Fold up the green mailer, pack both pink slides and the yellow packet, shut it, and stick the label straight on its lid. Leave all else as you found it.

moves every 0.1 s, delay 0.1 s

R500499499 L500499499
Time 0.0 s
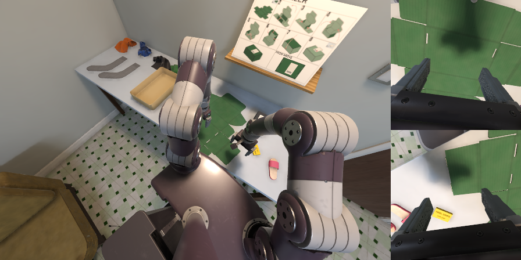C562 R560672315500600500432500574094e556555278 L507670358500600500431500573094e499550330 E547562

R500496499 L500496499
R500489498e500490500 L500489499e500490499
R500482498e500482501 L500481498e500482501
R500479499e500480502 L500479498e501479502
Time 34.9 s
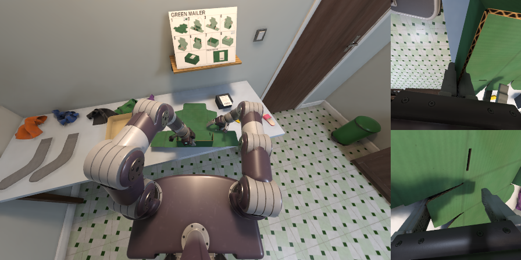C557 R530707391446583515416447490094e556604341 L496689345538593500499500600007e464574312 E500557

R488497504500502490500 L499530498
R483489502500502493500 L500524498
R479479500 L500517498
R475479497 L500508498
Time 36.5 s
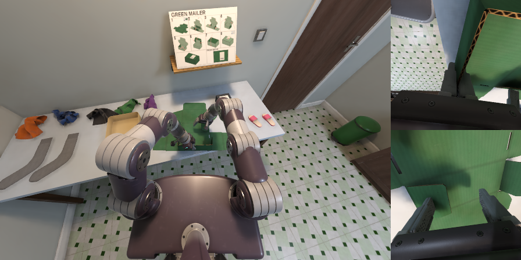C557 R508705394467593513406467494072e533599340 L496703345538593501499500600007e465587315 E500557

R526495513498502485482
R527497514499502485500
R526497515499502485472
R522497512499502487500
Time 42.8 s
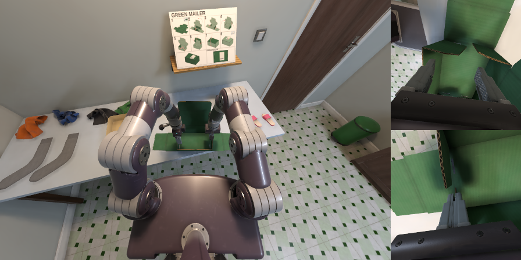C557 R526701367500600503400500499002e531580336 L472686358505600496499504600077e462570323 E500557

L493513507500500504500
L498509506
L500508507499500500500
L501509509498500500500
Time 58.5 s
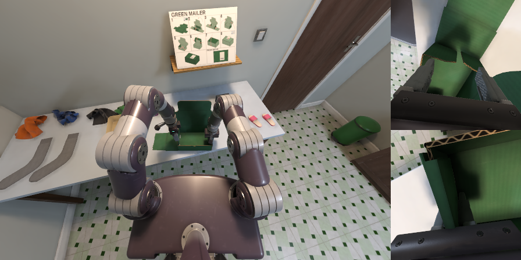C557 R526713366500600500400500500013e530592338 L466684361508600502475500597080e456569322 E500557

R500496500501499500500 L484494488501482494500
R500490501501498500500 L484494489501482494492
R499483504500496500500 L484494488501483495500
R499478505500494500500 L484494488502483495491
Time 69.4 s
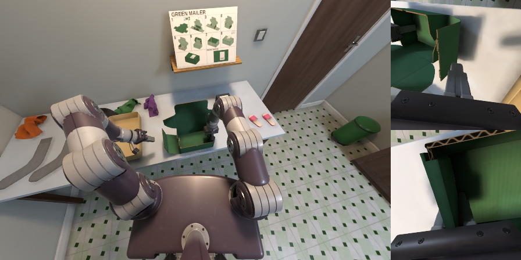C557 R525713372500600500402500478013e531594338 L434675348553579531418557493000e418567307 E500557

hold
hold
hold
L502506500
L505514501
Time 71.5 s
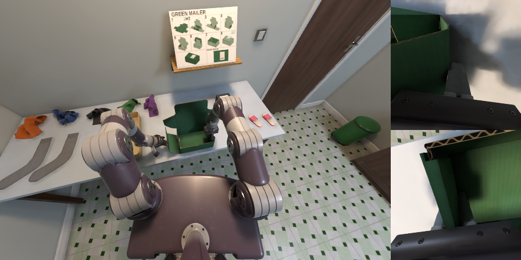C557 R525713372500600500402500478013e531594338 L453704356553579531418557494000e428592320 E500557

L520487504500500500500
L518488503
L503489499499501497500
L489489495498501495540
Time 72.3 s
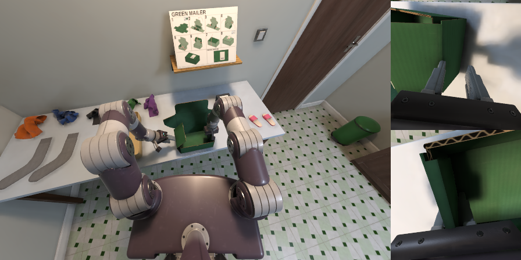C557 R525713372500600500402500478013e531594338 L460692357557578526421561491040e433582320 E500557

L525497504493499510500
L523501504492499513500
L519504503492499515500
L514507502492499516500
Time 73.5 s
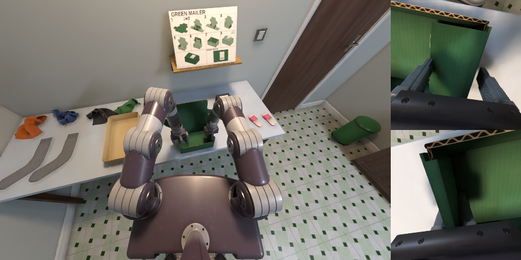C557 R525713372500600500403500478013e530594338 L472706359503600501403503477088e465583336 E500557

L494506498
hold
hold
L500500499500500500460
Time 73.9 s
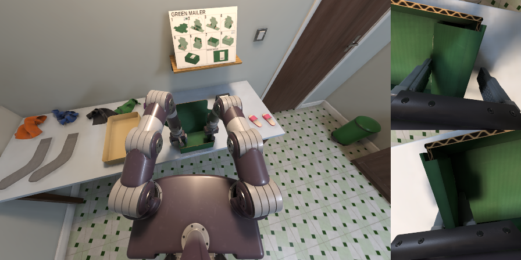C557 R525713372500600500402500478013e531594338 L470710358501600501403502477088e464587337 E500557

L500500499500500500460
R500500499500500500500 L500499499500500501460
L499499499500500501460
L497500497500500500471
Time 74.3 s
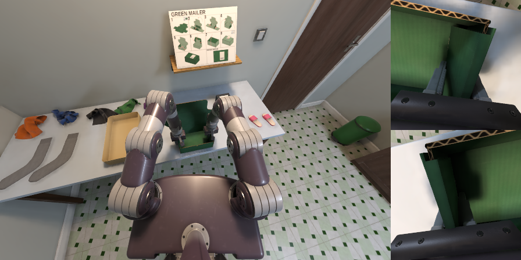C557 R524713372500600500402500478013e530594338 L470710359501600501403502477029e465587337 E500557

hold
hold
hold
R500500499
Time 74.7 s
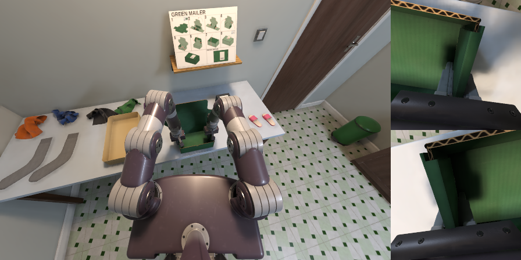C557 R525713372500600500402500478013e531594338 L470709358502600501403502477013e464586337 E500557

hold
L501502500500500499497
L501503500
L502506500
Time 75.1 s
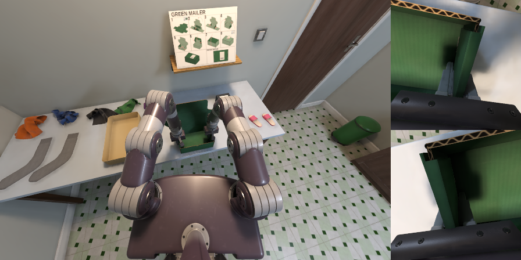C557 R525713372500600500402500478013e531594338 L469710358500600501403500477013e464586337 E500557

L501509500500500499508
L501511500
L502510500
hold
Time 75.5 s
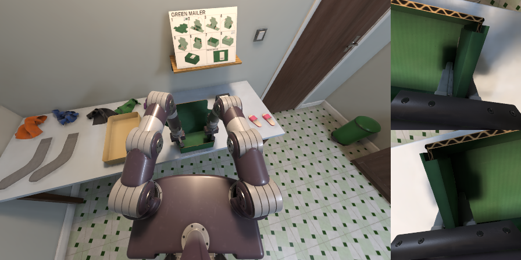C557 R525713372500600500402500478013e531594339 L469711359500600501403501477014e464588338 E500557

L501507500
hold
hold
hold
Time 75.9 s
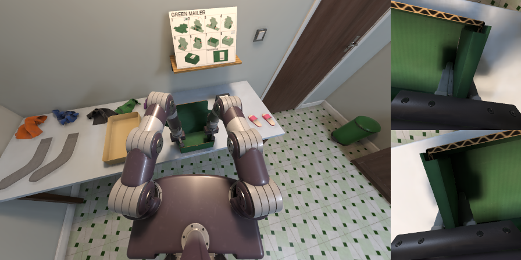C557 R525713372500600500402500478013e530595339 L469712359501600501403501477014e464589338 E500557

R499499500500500500527 L501504500501501500490
R499496500 L501503500
R500487500 L501501500
R500476499 L501499500501500499527
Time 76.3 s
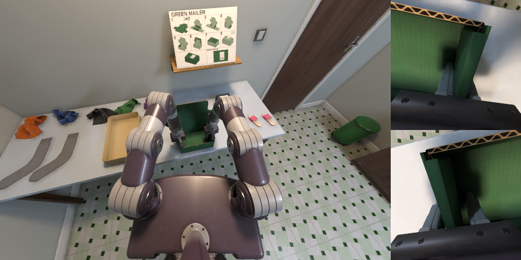C557 R525712372500600500402500478040e531594339 L469712359500600500403501477013e465589338 E500557

R500461499 L501498499
R501451498 L500496499
R507449496 L500486499
R516453493499501500500 L500474500
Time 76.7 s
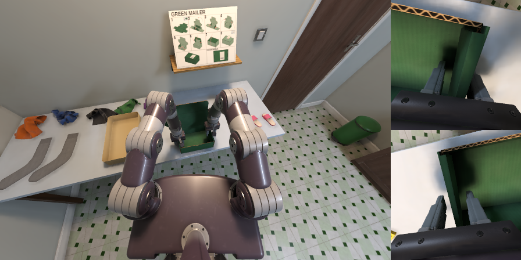C557 R525697372500600500402500478040e531580334 L470711358501600501403501477040e464588337 E500557

R531469488499502500500 L500461499
R545486483499503499506 L499450498
R551495481500503499500 L494447494499501501500
R551498481500503500505 L486451488499503501500
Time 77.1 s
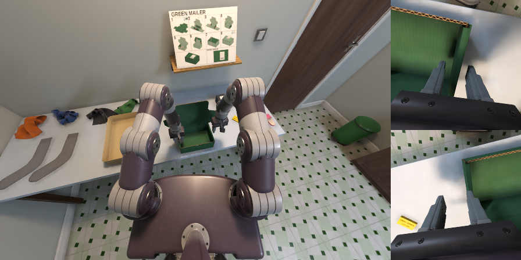C557 R537684367500600500402500481046e540567329 L469695358502600502403502477040e463573332 E500557

R551499481499503500500 L474460480500505500500
R551498481499503499505 L465468474500507500500
R551498481500503499500 L461473470499508500500e474472481
R551499481500503499505 L460475468499508501500e474474480
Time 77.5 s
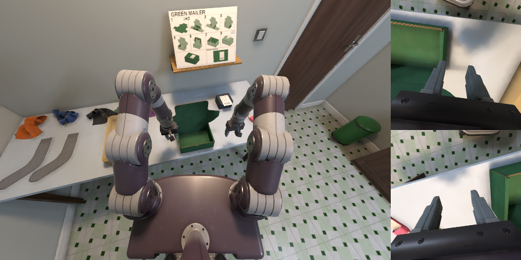C557 R559683359499600500401499485056e554564326 L459677351501600502401502484040e455556322 E500557

R551499481500504499500 L460476469499508501500e474476477
R551499481500504499505 L461477470499507501500e475479474
R552499481500503499500 L468481474499506501500e480484477
R552499481500503499505 L477487481499504501500e487489483
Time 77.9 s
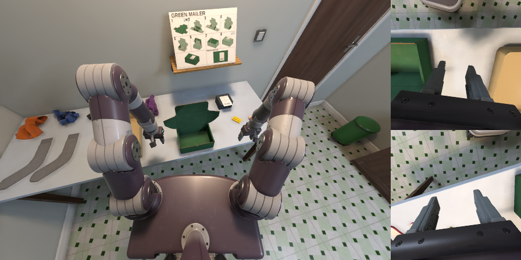C557 R578684353499600500401499490067e569564322 L444669339502600502400502495040e444546312 E500557

R552499481500503499500 L487493490499502501500e493495492
R552499481499503499505 Le498499498
R552498481499503499500
R549498482500503499508 L500500499500500500500
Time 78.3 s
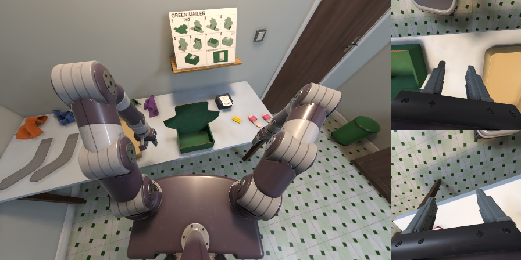C557 R603683344499600500400499495076e583565316 L436664333501600501400501500040e440543307 E500557

R540498484500503499500
R530498488
R516499493
R505499498500501499500
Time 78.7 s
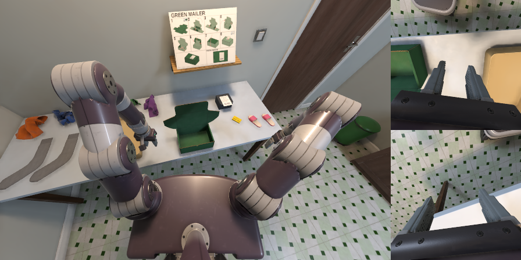C557 R620683337499600500400499498084e593567310 L436664333501600501400501500040e440543307 E500557

hold
hold
hold
hold
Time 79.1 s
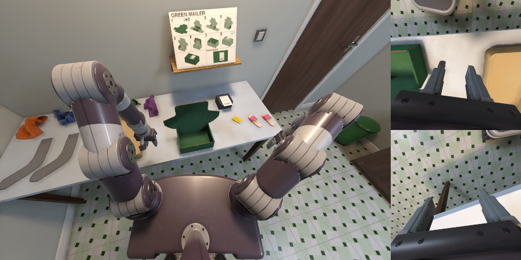C557 R622683337500600500400500499084e593567309 L436664333501600501400501500040e440543307 E500557

R499499498 L498499498
R499499497 L497499498
hold
L499500499
hold
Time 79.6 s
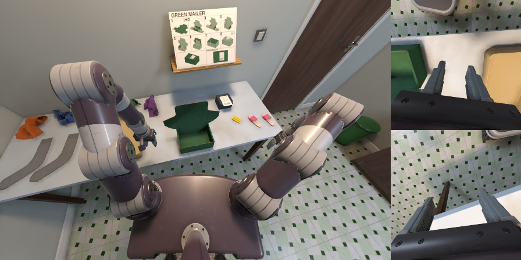C557 R622683336500600500400500499084e593567309 L436664333501600501400501500040e440543307 E500557

hold
B500497503
B500489512
B500477525
B500465537
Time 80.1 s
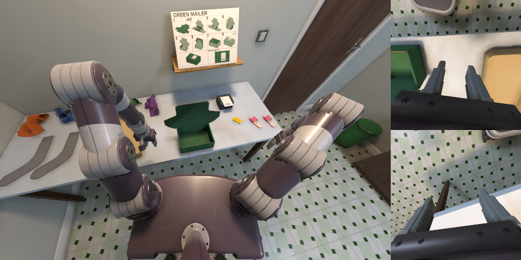C557 R623682336500600500400500499084e595567308 L436665333501600501400501500040e441543308 E500557

B501454547
B502446556
R502500500 B502441562
B502439565
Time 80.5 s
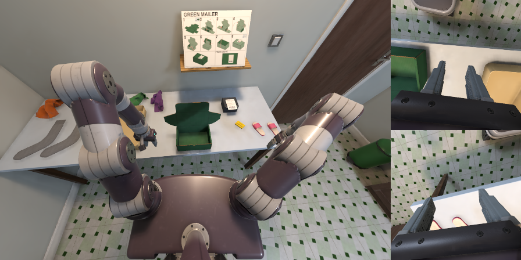C557 R622683337500600500400500499084e592567308 L436664333501600501400501500040e438543309 E500557

B502439565
B502440563
B502445558
B502452551
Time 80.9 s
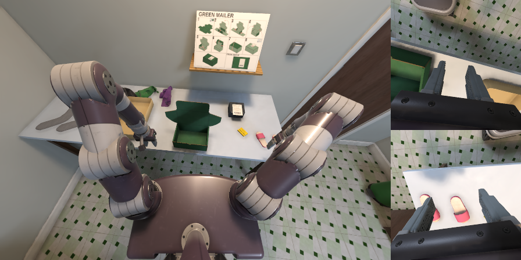C557 R622683337500600500400500499084e591567308 L436664333501600501400501500040e438543309 E500557

B501461542
B500471530
B500484517
hold
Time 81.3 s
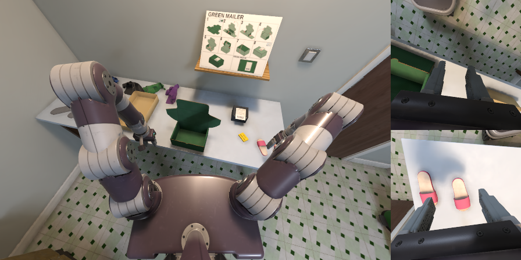C557 R621683337500600500400500499084e591567309 L435664333501600501400501500040e437543307 E500557

hold
hold
hold
hold
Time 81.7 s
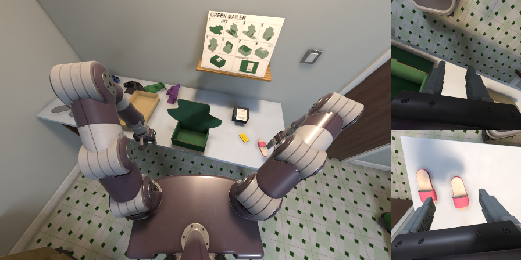C557 R622682337500600500400500499084e594567309 L436664333501600501400501500040e441543307 E500557

hold
hold
hold
R498506506
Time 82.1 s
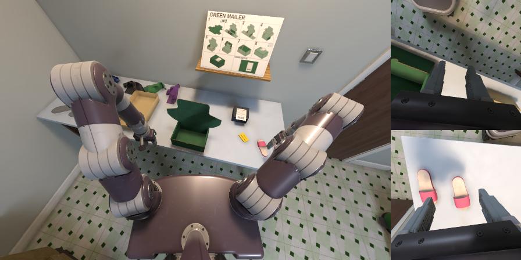C557 R622683337500600500400500499084e593567309 L436664333501600501400501500040e440543307 E500557

R497514515500499500500
R496524524500498500500
R496530531
R495534532501498499500
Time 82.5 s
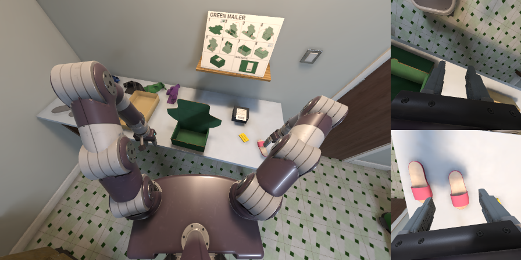C557 R621691345499600499400499497084e594574314 L436664333501600501400501500040e440543307 E500557

R495534528501498499500
R497530517
R499523506
R500513501
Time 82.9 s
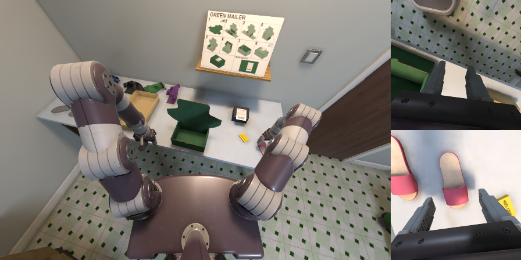C557 R620705354500600499400500496084e593590322 L436664333501600501400501500040e440543306 E500557

hold
hold
hold
R499502499
R499507499
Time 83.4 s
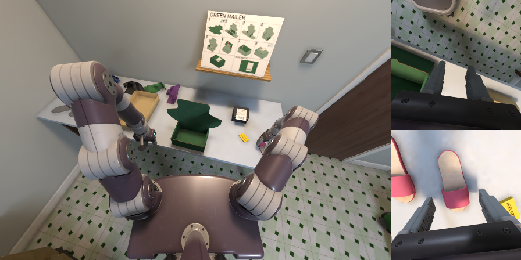C557 R620707355500600500400500496084e593594323 L436664333501600501400501500040e440543307 E500557

R499512499
R500514500
R500512500
R500508499
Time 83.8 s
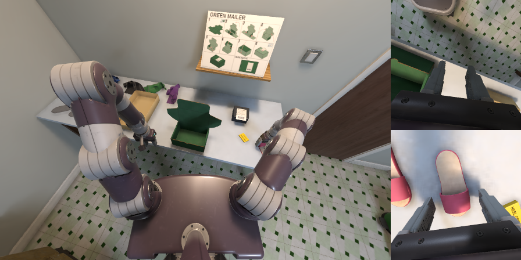C557 R620712355500600500400500496084e594598323 L436664333501600501400501500040e440543307 E500557

R499504499
R499500499
hold
R499498499500499500460
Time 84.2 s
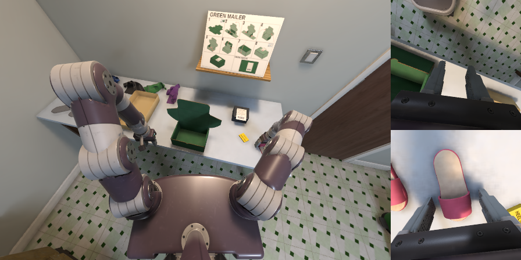C557 R620715355500600500400500496084e594601323 L436664333501600501400501500040e440543307 E500557

hold
hold
hold
R500497499
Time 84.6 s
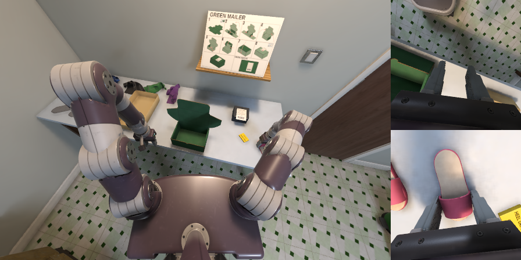C557 R620715355500600500400500495057e594601323 L436664333501600501400501500040e440543307 E500557

R500488499
R499476499
R499462499
R497452499500501500500
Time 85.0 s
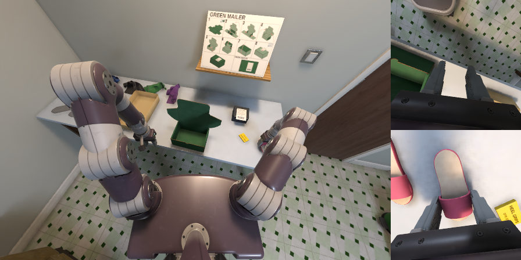C557 R620708355500600500400500495057e593596323 L436664333501600501400501500040e440543307 E500557

R487452502
R475459506499501501500
R463473510499502501500
R454486513500503500500
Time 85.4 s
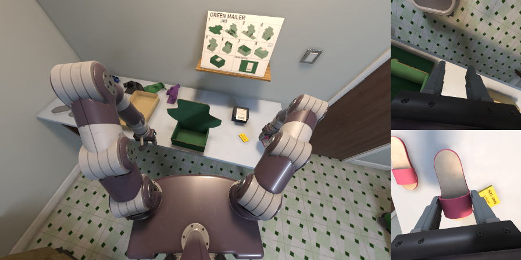C557 R613689357500600500400500497057e588579321 L436664333501600501400501500040e440543307 E500557

R450491514500503500500
R449492514500502501500
R449493514500502501500
R449493513500503501500
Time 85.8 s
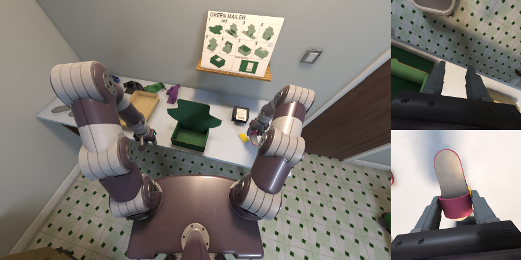C557 R592686363501600500400501501057e575572325 L436664333501600501400501500040e440543307 E500557

R449492513500503501500
R449493511500503501500
R451495499501503501500
R453496484501503501500
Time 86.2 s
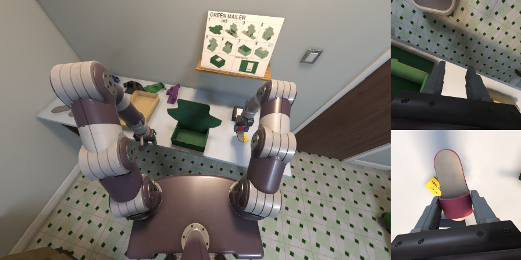C557 R570683369501600500400501505057e562569328 L436664333501600501400501500040e440543307 E500557

R459497470500503500500
R465499461499503500500
R466500459499503501500
R464500463500503501500
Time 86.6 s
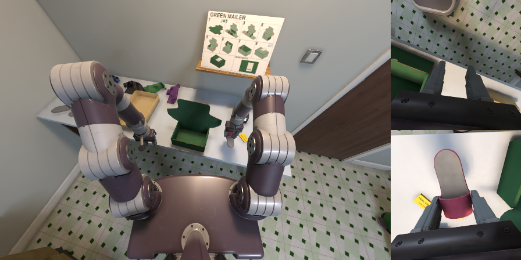C557 R555682358501600500400501510057e551563325 L436664333501600501400501500040e440543307 E500557

R458500477500503501500
R453500494499503501500
R450501507499503501500
R450501514500503501500
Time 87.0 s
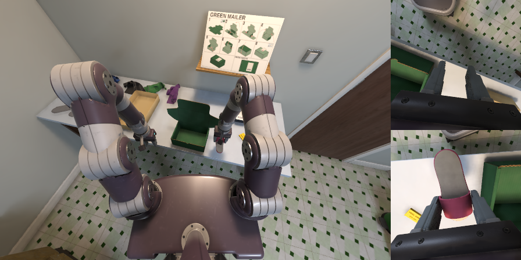C557 R537682349501600500401501514057e539560323 L436664333501600501400501500040e440543307 E500557

R450500516500503501500
R450500517500503501500
R451500517500503501500
R451500517501503501500
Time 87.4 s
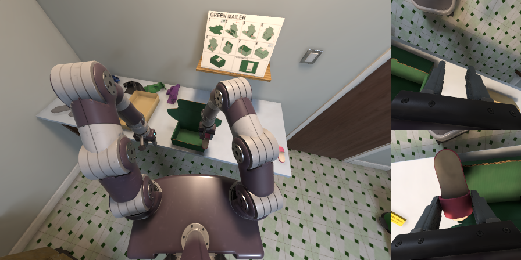C557 R513683356501600499402501519057e525564323 L436664333501600501400501500040e440543307 E500557

R450500517501502501500
R451500517501502501500
R451500518501503501500
R452500517500503501500
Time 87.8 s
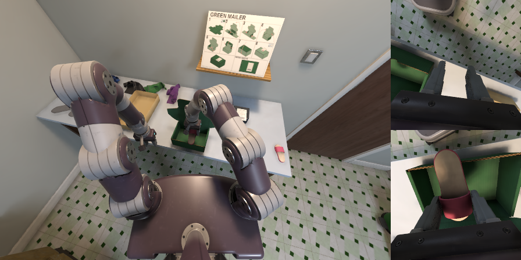C557 R492683364501600500403501523057e513571324 L436664333501600501400501500040e441543307 E500557

R461500513500502501500
R472500509501501501500
R486500505501501501500
hold
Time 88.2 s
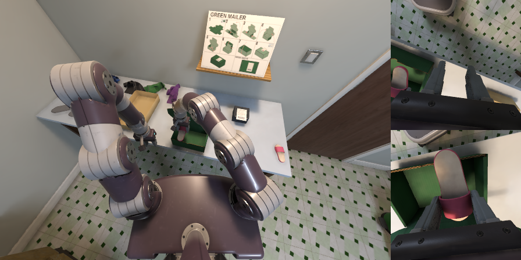C557 R477684369500600500403500526057e505580324 L436664333501600501400501500040e441543307 E500557

hold
R501499499
hold
hold
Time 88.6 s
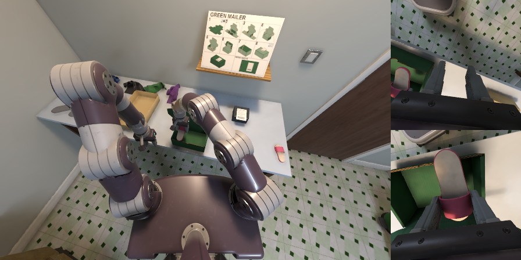C557 R476684370500600500404500526057e505581325 L436664333501600501400501500040e441543307 E500557

hold
R502499499
hold
R502499499
hold
